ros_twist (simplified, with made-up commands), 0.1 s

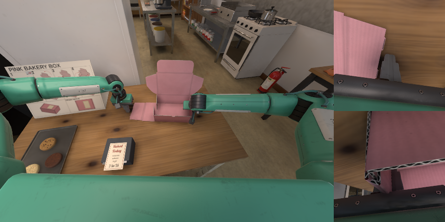R 597 -139 31, 57 -2 -82, 2 100 0, 9. L 568 260 28, 2 -3 -100, -4 100 -3, 0. Base. Camera 127 3 576, 63 1 -78, 2 -100 0

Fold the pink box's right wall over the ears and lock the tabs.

right_twist: {linear: {x: 0.002, y: 0.000, z: -0.007}, angular: {x: 0.00, y: 0.00, z: 0.00}}
right_gripper: {position: 0.008}
left_twist: {linear: {x: 0.000, y: 0.000, z: 0.000}, angular: {x: 0.00, y: 0.00, z: 0.00}}
left_gripper: {position: 0.000}
cmd_vel: {linear: {x: 0.000, y: 0.000}, angular: {z: 0.00}}
